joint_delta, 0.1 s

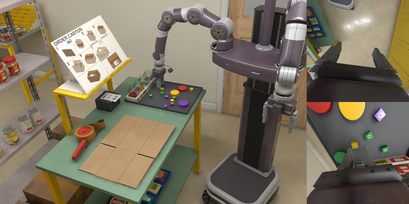R joints 77 66 21 79 2 13 -7, 157 -589 57, 1 -2 -100, 95 31 1, 32. L joints 19 19 24 105 0 32 -19, 399 302 304, 0 0 -100, 0 100 0, 94. Torso joints 873. Base. Camera 1380 639 1080, -57 -61 -56, -69 72 -8

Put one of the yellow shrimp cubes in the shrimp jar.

R507509496492476519515500 L500500500500499500501500
